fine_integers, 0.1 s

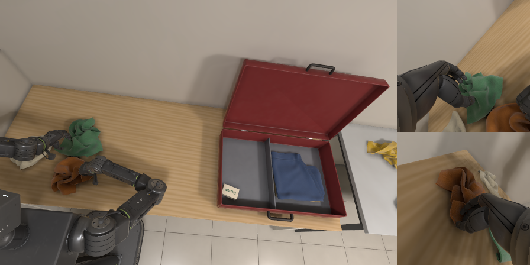R 350 35 796, 0 1 -100, 2 100 1, 12, tips 13 29 105, 18 60 105, 4 49 106, -11 47 102, -23 51 92. L 442 112 992, 8 -2 -100, -98 19 -9, 41, tips 12 -13 104, 18 -66 105, 3 -66 105, -11 -66 102, -24 -68 91. Base. Camera 86 -442 1965, 45 -7 -89, 8 -99 12
35002,3486,79579,-355,-31382,-134,1238,1294,2939,10467,1781,5991,10526,362,4883,10581,-1054,4665,10248,-2273,5137,9201,44239,11248,99209,-19677,23824,-1085,4055,1228,-1257,10396,1765,-6552,10525,341,-6593,10511,-1066,-6631,10204,-2354,-6794,9148,0,0,0

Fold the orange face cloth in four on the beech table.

35008,3327,79253,-351,-31389,-1,580,1294,3439,10467,1784,5912,10547,362,4283,10481,-1054,4065,10248,-2273,4537,9201,44274,11219,99202,-19675,23822,-1073,4028,1271,-1203,10423,1768,-6536,10524,345,-6588,10515,-1063,-6648,10206,-2347,-6800,9144,-1,-1,2
